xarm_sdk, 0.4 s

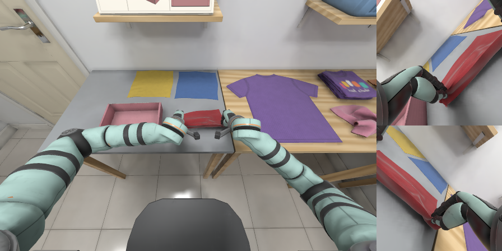R 504 -162 800, 20 1 -98, 98 0 20, 0, tips 12 31 104, 18 38 104, 4 37 105. L 502 35 799, 21 0 -98, -98 -1 -21, 0, tips 12 -31 105, 18 -41 105, 4 -39 105. Base. Head 0 45. Camera 181 0 1281, 54 0 -84, 0 -100 0
right.set_servo_cartesian([504.4, -161.7, 799.6, 168.2, -0.3, 90.3])
right.set_gripper_position(0)
right.move_thumb(12.2, 31.4, 103.8)
right.move_index(18.0, 38.3, 104.2)
right.move_middle(3.6, 37.2, 104.8)
left.set_servo_cartesian([501.8, 35.2, 799.3, -168.1, 0.0, -89.6])
left.set_gripper_position(0)
left.move_thumb(12.1, -30.8, 104.9)
left.move_index(18.2, -40.6, 105.0)
left.move_middle(3.7, -39.0, 105.2)
base.move(0.0, 0.0, 0.0)
head.move(0.1, 45.1)

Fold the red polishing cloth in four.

right.set_servo_cartesian([474.0, -162.0, 786.6, 168.4, -0.2, 90.3])
right.set_gripper_position(2)
right.move_thumb(19.6, 71.1, 77.0)
right.move_index(13.1, 11.7, 85.5)
right.move_middle(5.3, 24.0, 95.6)
left.set_servo_cartesian([472.5, 35.5, 786.5, -168.2, 0.0, -89.6])
left.move_thumb(19.3, -74.6, 75.9)
left.move_index(13.2, -11.6, 85.1)
left.move_middle(4.7, -24.4, 95.8)
base.move(0.0, -0.2, 0.0)
